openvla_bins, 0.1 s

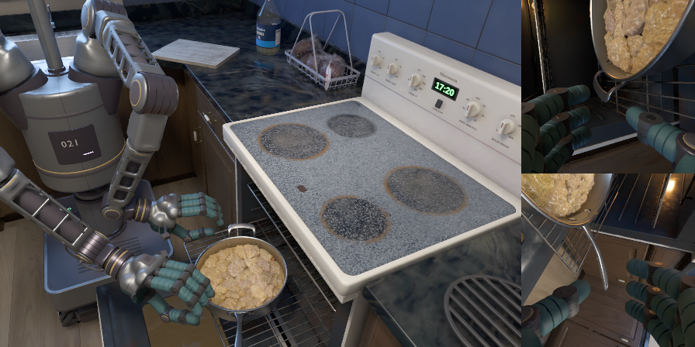R -182 380 1070, 87 48 -9, 37 -78 -51, 56, tips 0 -43 232, 37 40 235, 0 41 234, -37 40 234. L -181 185 1414, 90 23 38, -40 79 47, 55, tips 0 43 232, 37 -40 235, 0 -41 234, -37 -40 234. Camera 1270, 2 -81 -59

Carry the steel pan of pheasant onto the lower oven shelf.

124 125 128 128 128 128 71 128 128 128 128 128 128 128 128 128 128 128 128 121 123 123 128 128 128 70 128 128 128 128 128 128 128 128 128 128 128 128
